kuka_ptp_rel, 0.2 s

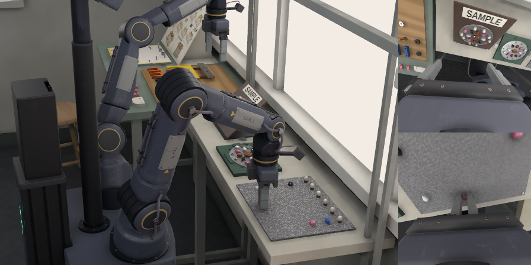R joints -8 10 -1 112 -23 62 34, 389 -223 18, 0 0 -100, -27 -96 0, 12. L joints -2 24 -3 42 -20 112 -9, 491 351 259, 0 0 -100, 0 -100 0, 110. Torso joints 378. Base. Camera -297 -1476 857, 34 85 -41, 93 -37 1

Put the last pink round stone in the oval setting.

R: PTP_REL {A1 -0.71, A2 -1.27, A3 0.53, A4 -1.78, A5 0.59, A6 3.24, A7 -0.14}
R: GRIP(0.3)
